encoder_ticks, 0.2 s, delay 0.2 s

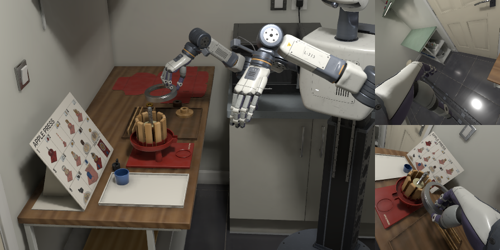R joints -45 43 84 124 66 -87 10, 256 -613 245, 9 -6 -99, 86 -50 11, 7, tips 16 38 124, 21 61 126, 5 59 125, -12 69 121, -27 56 109. L joints 102 1 -69 68 59 -98 61, 621 -72 417, 0 0 -100, -100 0 0, 96, tips 15 12 123, 21 -106 124, 4 -106 125, -13 -107 122, -28 -104 102. Torso joints 720. Base. Camera 1753 583 1059, -71 -54 -46, -59 81 -4
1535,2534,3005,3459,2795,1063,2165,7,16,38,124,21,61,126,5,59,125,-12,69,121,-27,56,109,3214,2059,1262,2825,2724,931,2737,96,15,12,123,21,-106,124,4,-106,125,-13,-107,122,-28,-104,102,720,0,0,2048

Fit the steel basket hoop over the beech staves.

1567,2717,2898,3430,2754,1060,2338,0,16,57,117,20,46,120,5,53,122,-12,66,121,-27,56,109,3214,2061,1262,2829,2725,930,2738,96,15,12,123,21,-106,124,4,-106,125,-13,-107,122,-28,-104,102,720,0,0,2048
